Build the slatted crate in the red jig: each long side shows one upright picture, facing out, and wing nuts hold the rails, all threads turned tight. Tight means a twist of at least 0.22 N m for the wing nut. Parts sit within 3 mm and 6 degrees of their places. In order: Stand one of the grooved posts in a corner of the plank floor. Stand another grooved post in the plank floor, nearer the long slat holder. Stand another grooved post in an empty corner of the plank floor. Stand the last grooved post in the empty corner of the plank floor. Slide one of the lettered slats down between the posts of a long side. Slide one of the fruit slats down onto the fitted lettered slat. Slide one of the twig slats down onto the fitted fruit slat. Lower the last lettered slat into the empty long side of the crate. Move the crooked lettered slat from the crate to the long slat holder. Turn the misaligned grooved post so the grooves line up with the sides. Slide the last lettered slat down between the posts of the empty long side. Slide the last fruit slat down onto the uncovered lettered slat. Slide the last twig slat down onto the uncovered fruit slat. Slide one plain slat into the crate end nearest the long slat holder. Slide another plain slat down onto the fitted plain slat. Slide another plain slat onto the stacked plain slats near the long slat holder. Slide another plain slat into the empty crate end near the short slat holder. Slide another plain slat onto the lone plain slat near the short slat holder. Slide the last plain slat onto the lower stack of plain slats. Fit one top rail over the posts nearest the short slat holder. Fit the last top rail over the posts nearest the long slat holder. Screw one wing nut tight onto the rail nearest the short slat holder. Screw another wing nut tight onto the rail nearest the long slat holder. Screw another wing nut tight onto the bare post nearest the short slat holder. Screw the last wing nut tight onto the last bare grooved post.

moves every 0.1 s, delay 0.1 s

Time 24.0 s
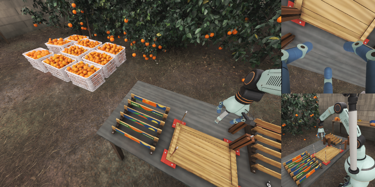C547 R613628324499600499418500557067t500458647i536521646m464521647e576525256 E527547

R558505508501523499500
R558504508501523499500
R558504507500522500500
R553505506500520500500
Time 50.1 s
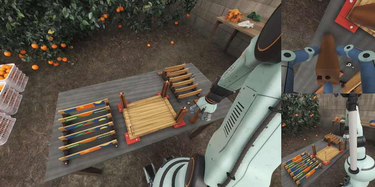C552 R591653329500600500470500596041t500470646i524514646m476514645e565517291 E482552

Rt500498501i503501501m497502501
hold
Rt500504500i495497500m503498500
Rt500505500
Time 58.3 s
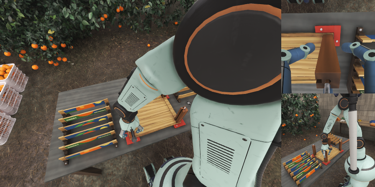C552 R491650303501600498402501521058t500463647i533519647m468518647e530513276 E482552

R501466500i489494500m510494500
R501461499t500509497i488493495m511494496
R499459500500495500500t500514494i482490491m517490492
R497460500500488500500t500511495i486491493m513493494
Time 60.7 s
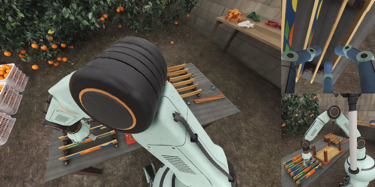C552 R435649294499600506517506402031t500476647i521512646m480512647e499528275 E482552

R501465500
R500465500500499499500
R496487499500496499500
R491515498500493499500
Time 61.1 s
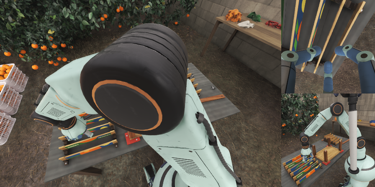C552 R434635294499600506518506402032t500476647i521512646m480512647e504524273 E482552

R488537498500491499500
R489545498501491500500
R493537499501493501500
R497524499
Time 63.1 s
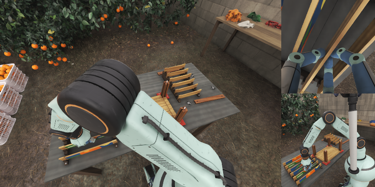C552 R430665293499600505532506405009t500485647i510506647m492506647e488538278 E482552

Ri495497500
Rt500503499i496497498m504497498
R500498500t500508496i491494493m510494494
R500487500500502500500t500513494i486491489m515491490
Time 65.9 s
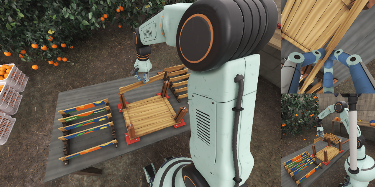C552 R509620368501600492463508592002t500486646i505504646m494504645e535522298 E482552

R504516504501506499500
R500516501
R499514500500500500500
R499509499
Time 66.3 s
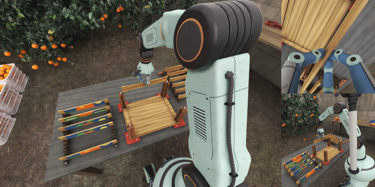C552 R510627369502600493468508595002t500486646i505504646m494504645e535524301 E482552

R500503499
hold
hold
R499501501500500499500
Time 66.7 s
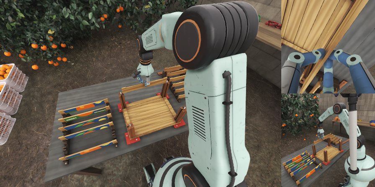C552 R510628369502600492468508594002t500486646i505504646m494504645e535524302 E482552

R498503501
R498505501499500499500
R500506500
R500507500
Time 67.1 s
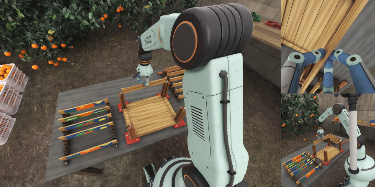C552 R510630369503600492468509594002t500486646i505504646m494504645e534526303 E482552

R500507500
hold
R500501500
hold
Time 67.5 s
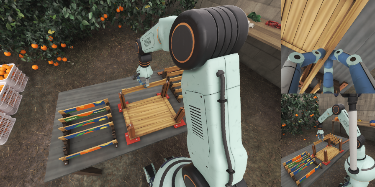C552 R510632369503600492468509594002t500486646i505504646m494504645e534526304 E482552

hold
R500511500
R500522500
R500530500
R500533500
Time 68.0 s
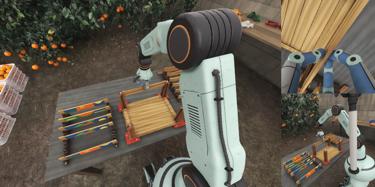C552 R510638369503600491468509594002t500486646i505504646m494504645e533528305 E482552

R500536500
R500535501
R500535501
R500534500
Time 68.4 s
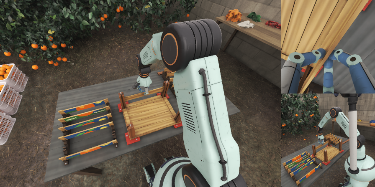C552 R510655370503600491468509594002t500486646i505504646m494504645e530536313 E482552

R500529500
R500522500
R500517500
R501512500
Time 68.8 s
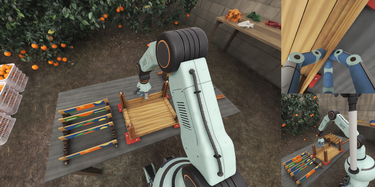C552 R510666369503600491468509594002t500486646i505504646m494504645e529541318 E482552

R500506500
hold
hold
hold
Rt500509495i489493492m511493493
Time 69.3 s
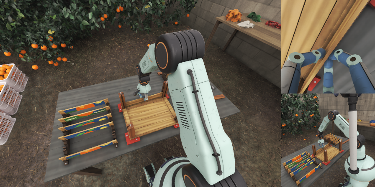C552 R510667370503600492468509594002t500486646i505504646m494504645e529542318 E482552

Rt500503499i496498498m504498498
Rt500499500i501501500m499501500
Rt500497500i503502500m497502500
Rt500496500i504502500m496502500
hold
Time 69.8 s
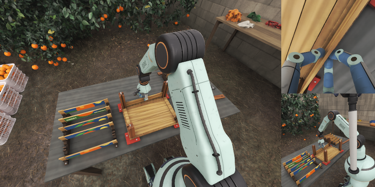C552 R510667370503600492468509594008t500484646i507506646m492506646e529542318 E482552

Ri504502500m496502500
Rt500501500i505502500m496502500
Rm496502501
Ri504501501
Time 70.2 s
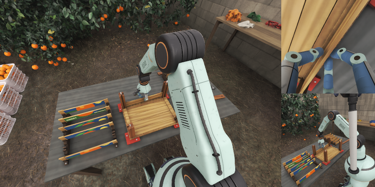C552 R510667369503600492468509594014t500481647i511507646m489507646e529542318 E482552

hold
Rm499500500
Rm499500500
R500498500t500494500i505503500m494503500
R500488500t500493500i506504500m493503500
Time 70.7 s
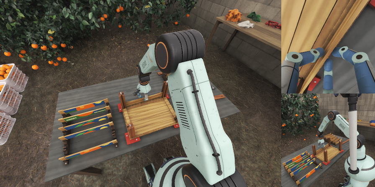C552 R510667369503600492468509594020t500482647i515509647m485509646e529542318 E482552

R500475500500498500500m494503500
R500462500500488501500i503502500
R501452499500477502500
R501444499500469503500
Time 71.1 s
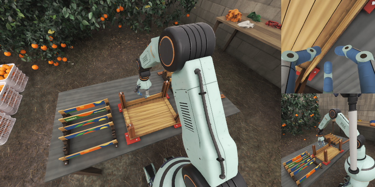C552 R510654369503600492457509590032t500476647i520512647m479512646e530537314 E482552

R499441499500464503500
R495442499501460502500
R488447497501458502500
R476459493501456502500
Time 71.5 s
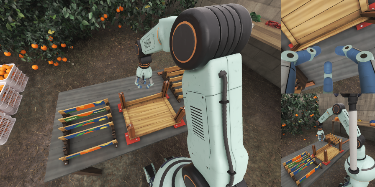C552 R508629369502600495416504553032t500476647i521512647m479512646e534526303 E482552

R465475490500456502500
R453492488501456502500
R446505485501459502500
R443511484501462501500
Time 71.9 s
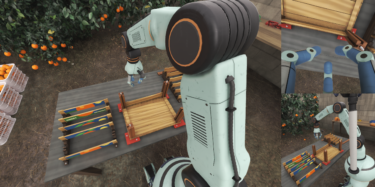C552 R492621364501600498400501491032t500476647i521512647m479512646e530522297 E482552

R443514484501463501500
R444515485501463501500
R443515484502463501500
R443514484502463501500
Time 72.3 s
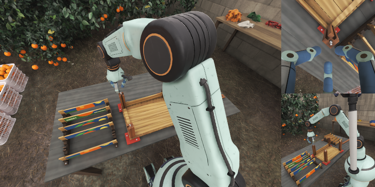C552 R464628357501600501425501433032t500476647i521512647m479512646e516529297 E482552

R443514484502463501500
R443514484502463501500
R445514484502464500500
R445514484502464500500
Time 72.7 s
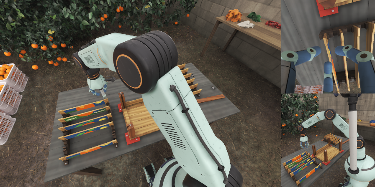C552 R442633350500600503466503406032t500476647i521512647m479512646e506535298 E482552

R444515485502464500500
R448514486502466500500
R454513487502470500500
R469512491502479500500
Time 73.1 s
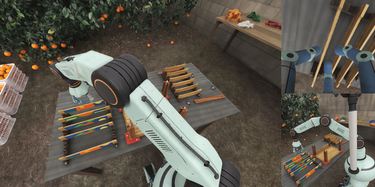C552 R419639344499600505518505402032t500476647i521512647m479512646e492548297 E482552

R485512496501489500500
R495508499
hold
hold
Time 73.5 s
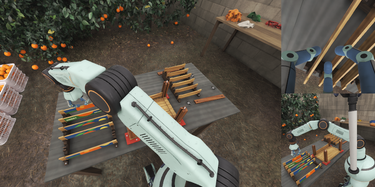C552 R413643342498600506532506406032t500476647i521512647m479512646e485555296 E482552

hold
R500507500t500505500i495497500m504498500
R500515501
R500519501t500505500m504498500
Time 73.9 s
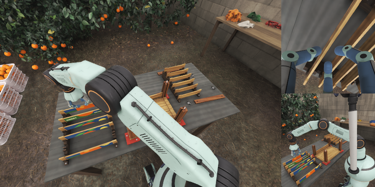C552 R413646342498600506532506405026t500479647i518510647m481511647e485556296 E482552

R500517500t500505500i495497500m504498500
R500515500t500505500i495497500m504498500
R500513500t500505500i495497500m504497500
R500508500t500505500i495497500m504497500
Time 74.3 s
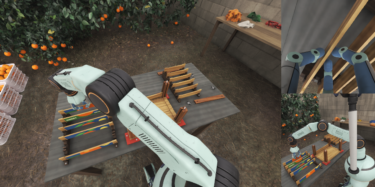C552 R413653342498600506532506405015t500485647i513507647m486509647e484559297 E482552

Rt500505500i495497500m504497500
Rt500500499i495497500m505498500
Rt500499500i499499499m505497500
Rm505497500
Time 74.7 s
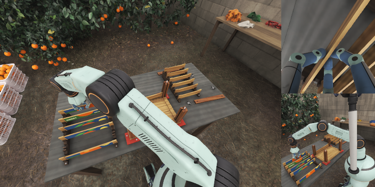C552 R413653342498600506532506405010t500486647i509506648m489507647e484559297 E482552

Rm505496500
Rm506496499
Rt500506497i494496497m506496496
R500498500t500511494i488492493m511493491
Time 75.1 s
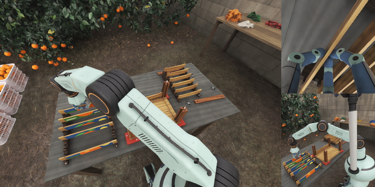C552 R413653342498600506532506405007t500484648i509506647m494505648e484559297 E482552

R500488500500501500500t500515492i483490489m515490487
R500475500499506500500m514490489
R503460501498520501500
R507453502498533502500i486491491
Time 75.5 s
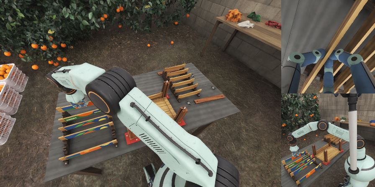C552 R413646342498600505525506403003t500486646i506504645m495504646e485557297 E482552

R515453504498541501500
R524459506497545501500m514491490
R535469510497546501500
R545479513497545501500
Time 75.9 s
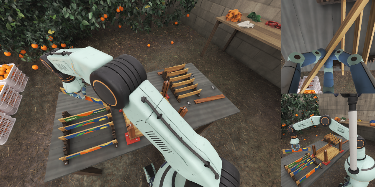C552 R421627344498600503464502407002t500486646i506504645m495504646e491547296 E482552

R553488515497544500500
R557493516498544499500
R558495516498543499500
R558495516498542499500
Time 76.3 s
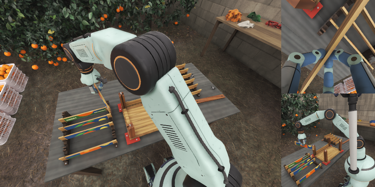C552 R444622351500600501414500450002t500486646i506504645m495504646e505535296 E482552

R557496516498542499500
R557496516498542499500
R558496516498542498500
R558495516498542498500
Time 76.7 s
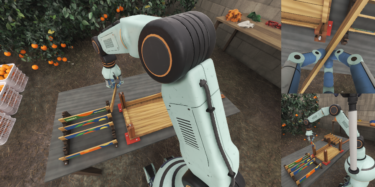C552 R472620359500600497402501518002t500486646i506504645m495504646e521526296 E482552

R558495516498542497500
R558496516498542497500
R557496516499541497500
R554497515499540497500
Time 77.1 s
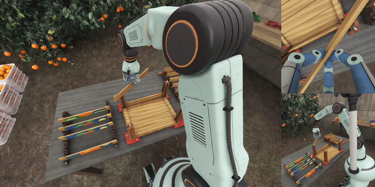C552 R497618366501600494431505573002t500486646i506504645m495504646e532522297 E482552

R541503512499535497500
R527511508499528497500
R512515504500516498500
R503516501
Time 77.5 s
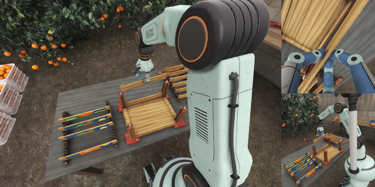C552 R510621369501600492465508594002t500486646i506504645m495504646e535523299 E482552

R500516500500501499500
R500514500
R500509500
hold
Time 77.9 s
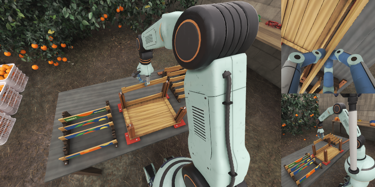C552 R510628369502600492468508594002t500486646i506504645m495504646e535524301 E482552

hold
hold
R500501501500500501500
R500503501499500502500
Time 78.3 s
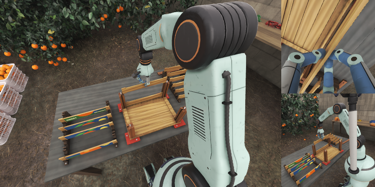C552 R510628369502600492468508594002t500486646i506504645m495504646e535525302 E482552

R500505501
R500506501
R500507500
R500507500
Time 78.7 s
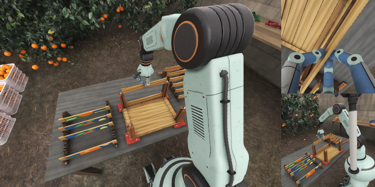C552 R510631370501600492468508594002t500486646i506504645m495504646e535526303 E482552

hold
R500501500
hold
hold
R500512500
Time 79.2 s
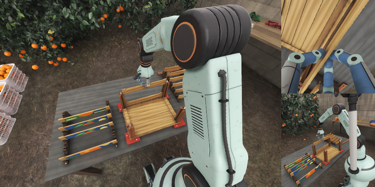C552 R510632370501600492468508594002t500486646i506504645m495504646e535526304 E482552

R500525500
R500534500499500500500
R500536500
R501533500
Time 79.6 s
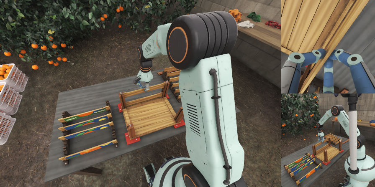C552 R510645369501600490468509594002t500486646i506504645m495504646e533531309 E482552

R500527500
R500520500
R500514500
R500507500
